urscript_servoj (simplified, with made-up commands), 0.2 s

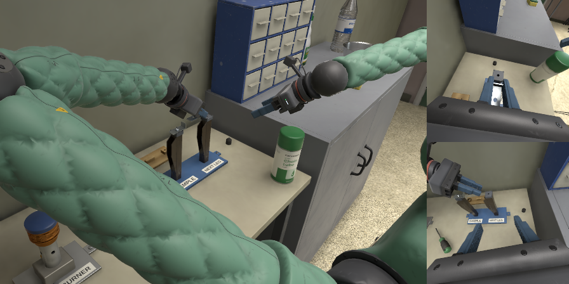R joints 133 50 -109 140 -111 58 75, 602 -72 250, 69 34 -64, 45 -89 0, 68. L joints -41 139 44 116 -24 23 -48, 727 56 208, 23 -74 -64, -96 -28 -2, 19. Torso joints 486. Camera -11 545 674, 68 -50 -54, -56 -83 7
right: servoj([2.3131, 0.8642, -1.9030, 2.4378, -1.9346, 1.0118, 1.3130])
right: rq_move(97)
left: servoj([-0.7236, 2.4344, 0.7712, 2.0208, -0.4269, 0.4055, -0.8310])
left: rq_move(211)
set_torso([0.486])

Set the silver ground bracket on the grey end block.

left: servoj([-0.7139, 2.4991, 0.7581, 2.0206, -0.4457, 0.3214, -0.8135])
left: rq_move(255)
